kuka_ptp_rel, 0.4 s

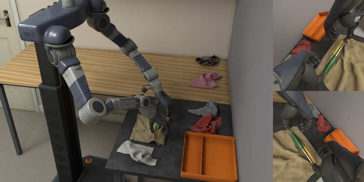R joints 32 53 -106 78 33 -43 44, 488 -39 60, -10 0 -100, 89 46 -9, 40, tips 15 20 124, 21 74 125, 4 74 125, -13 75 122, -28 77 109. L joints 52 42 -103 85 26 -49 34, 476 112 61, -10 -1 -99, -94 32 9, 40, tips 15 -19 124, 21 -74 125, 4 -74 125, -12 -74 122, -28 -77 109. Torso joints 706. Base. Camera 761 -1295 1129, -25 81 -54, 96 29 -1

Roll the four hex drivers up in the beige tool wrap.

R: PTP_REL {A1 -5.40, A2 1.75, A3 2.27, A4 -5.00, A5 6.41, A6 0.17, A7 -3.75}
R: GRIP(39.7)
L: PTP_REL {A1 -6.00, A2 1.62, A3 3.72, A4 -4.45, A5 5.01, A6 0.27, A7 -2.23}
L: GRIP(39.9)
